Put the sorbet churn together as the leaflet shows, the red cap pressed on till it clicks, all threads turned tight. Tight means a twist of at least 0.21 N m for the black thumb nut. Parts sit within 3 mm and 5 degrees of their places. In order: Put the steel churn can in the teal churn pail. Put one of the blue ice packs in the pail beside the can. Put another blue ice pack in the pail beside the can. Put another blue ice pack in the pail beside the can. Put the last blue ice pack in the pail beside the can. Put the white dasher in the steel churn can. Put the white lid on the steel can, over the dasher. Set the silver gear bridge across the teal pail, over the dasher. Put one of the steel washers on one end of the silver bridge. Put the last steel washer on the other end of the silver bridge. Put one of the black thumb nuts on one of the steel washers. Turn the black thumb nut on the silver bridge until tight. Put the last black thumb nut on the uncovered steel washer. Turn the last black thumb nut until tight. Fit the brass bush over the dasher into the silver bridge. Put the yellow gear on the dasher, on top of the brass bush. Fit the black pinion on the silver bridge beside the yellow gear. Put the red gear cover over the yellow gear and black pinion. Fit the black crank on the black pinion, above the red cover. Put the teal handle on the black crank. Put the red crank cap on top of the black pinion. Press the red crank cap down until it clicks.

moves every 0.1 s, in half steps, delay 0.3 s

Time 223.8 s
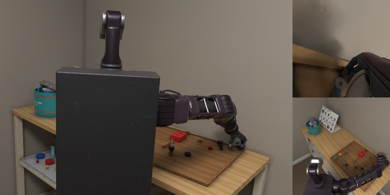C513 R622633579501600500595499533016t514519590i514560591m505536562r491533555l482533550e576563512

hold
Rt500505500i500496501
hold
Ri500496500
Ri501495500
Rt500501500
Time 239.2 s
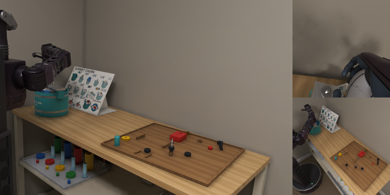C513 R336575713493600500468498595018t514518590i514560592m505536562r492534555l482533549e388540638

B489469457
B485459443
B483454436
B483454436
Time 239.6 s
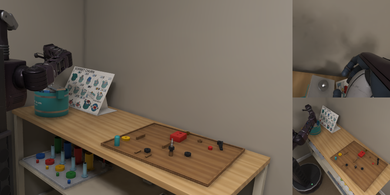C513 R347576711494600500472499596018t514518590i514560592m505536562r492534555l482533550e400540630

B485459443
B488468455
B493480471
hold
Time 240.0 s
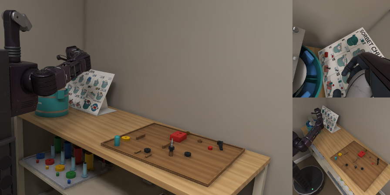C513 R393575693493600502491498600018t514518590i514560592m505536562r492534555l482533550e428540605

hold
hold
hold
hold
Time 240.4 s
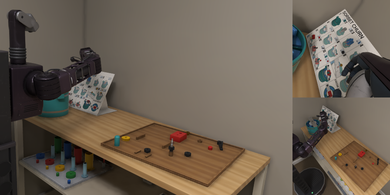C513 R409575684493600502498498600018t514518590i514560592m505536562r492534555l482533550e435540598

hold
hold
hold
R519508483500508500500t500499500i500501499
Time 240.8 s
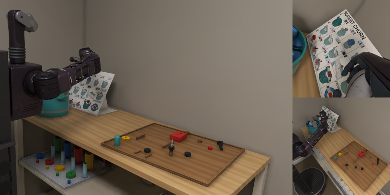C513 R408575684493600502497498600018t514518590i514560592m505536562r492534555l482533550e435540598

R546516464498518500500
R578526442498530500500
R596532427498538500500
R609538419496542499500e591494430
